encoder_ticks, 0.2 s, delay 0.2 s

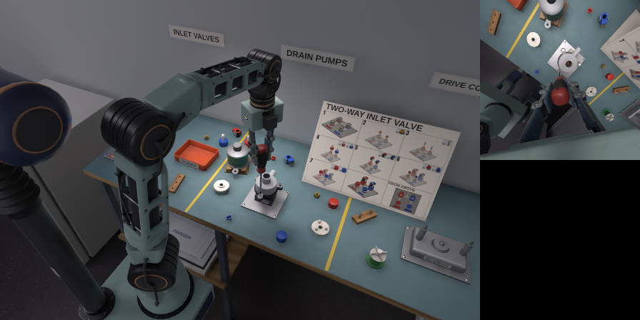R joints 61 3 49 97 -2 80 114, 420 -97 247, 1 0 -100, 81 -58 1, 31. Torso joints 298. Base. Camera -224 -368 868, 65 35 -68, 45 -89 -2
2742,2084,2605,3155,2022,2957,3343,31,298,0,0,2048

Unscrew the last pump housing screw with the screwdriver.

2742,2083,2603,3156,2026,2958,3127,0,298,0,0,2048
